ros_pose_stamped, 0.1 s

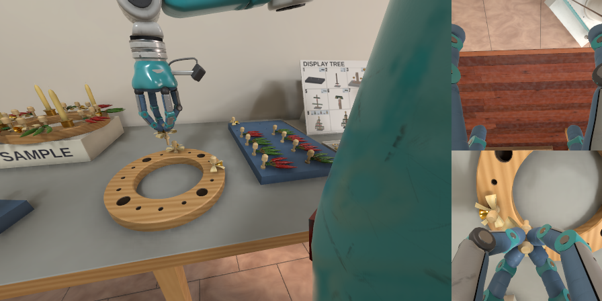R 443 -251 122, 0 0 -100, 14 99 0, 8, tips 0 -11 123, 10 0 123, 0 11 123, -12 0 123. L 304 346 338, 0 0 -100, 0 -100 0, 126, tips 0 73 123, 73 0 123, 0 -73 123, -73 0 123. Base. Head -53 29. Camera 132 -73 235, 53 -70 -48, -80 -61 0
right_pose: {position: {x: 0.4431, y: -0.2508, z: 0.1215}, orientation: {x: -0.073, y: -0.997, z: 0.001, w: 0.002}}
right_gripper: {position: 0.0083}
right_thumb: {thumb_x: 0.0000, thumb_y: -0.0111, thumb_z: 0.1229}
right_index: {index_x: 0.0099, index_y: 0.0000, index_z: 0.1229}
right_middle: {middle_x: 0.0000, middle_y: 0.0106, middle_z: 0.1228}
right_ring: {ring_x: -0.0119, ring_y: 0.0000, ring_z: 0.1227}
left_pose: {position: {x: 0.3038, y: 0.3465, z: 0.3382}, orientation: {x: -1.000, y: 0.000, z: 0.001, w: 0.000}}
left_gripper: {position: 0.1261}
left_thumb: {thumb_x: 0.0000, thumb_y: 0.0727, thumb_z: 0.1231}
left_index: {index_x: 0.0728, index_y: 0.0000, index_z: 0.1231}
left_middle: {middle_x: 0.0000, middle_y: -0.0728, middle_z: 0.1231}
left_ring: {ring_x: -0.0728, ring_y: 0.0000, ring_z: 0.1231}
base: {forward: 0.0000, left: 0.0000, turn_left: 0.000}
head: {pan: -0.921, tilt: 0.498}

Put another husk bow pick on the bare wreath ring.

right_pose: {position: {x: 0.4556, y: -0.2038, z: 0.1175}, orientation: {x: 0.082, y: -0.997, z: 0.000, w: 0.000}}
right_gripper: {position: 0.0000}
right_thumb: {thumb_x: 0.0000, thumb_y: 0.0000, thumb_z: 0.1170}
right_index: {index_x: -0.0054, index_y: 0.0000, index_z: 0.1137}
right_middle: {middle_x: 0.0000, middle_y: -0.0047, middle_z: 0.1140}
right_ring: {ring_x: 0.0035, ring_y: 0.0000, ring_z: 0.1135}
left_pose: {position: {x: 0.3035, y: 0.3465, z: 0.3386}, orientation: {x: -1.000, y: 0.000, z: 0.000, w: 0.000}}
